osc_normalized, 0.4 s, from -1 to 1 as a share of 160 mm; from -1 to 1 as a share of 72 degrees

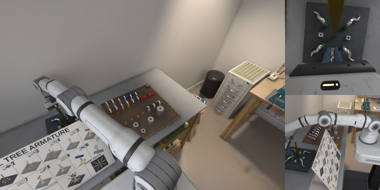R 697 219 65, -37 -6 -93, -17 98 0, 13. Base. Camera -10 104 781, 57 -39 -72, -57 -82 0

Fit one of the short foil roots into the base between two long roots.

[0.005, 0.000, -0.014, 0.000, 0.000, 0.000, 0.80, 0.000, 0.000, 0.000]
